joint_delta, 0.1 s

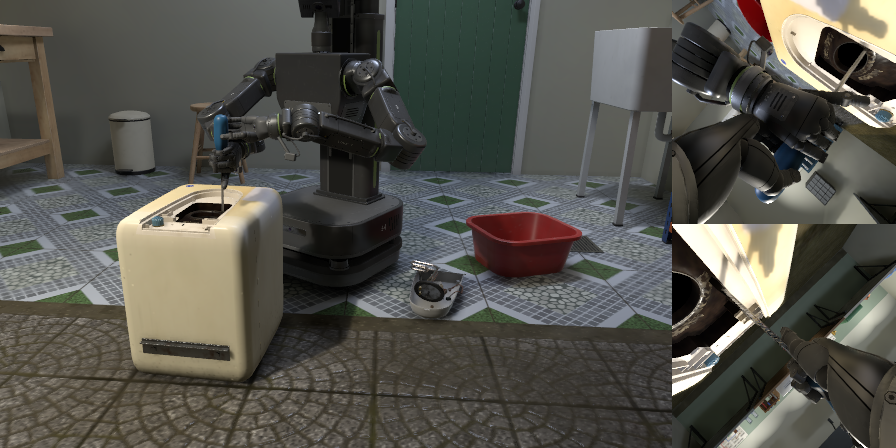R joints 64 0 -81 74 -17 -54 -12, 660 119 505, 94 -32 -6, 31 94 -16, 0, tips 52 82 65, 19 39 47, 4 32 63, -9 30 62, -24 44 68. L joints 40 46 -34 101 102 -34 -141, 619 145 574, 95 -32 1, 31 92 22, 25, tips 13 -21 104, 14 -60 105, 3 -58 104, -12 -53 102, -23 -51 92. Torso joints 227. Base. Camera 1472 1119 779, -76 -57 -31, -60 80 0

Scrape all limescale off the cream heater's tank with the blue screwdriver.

R490533495558493481495500t502498502i500502499m500500495r500500496l500500499 L500504482524463522543485t505459478i503528490m501512496r501506498l500499500 B500500500
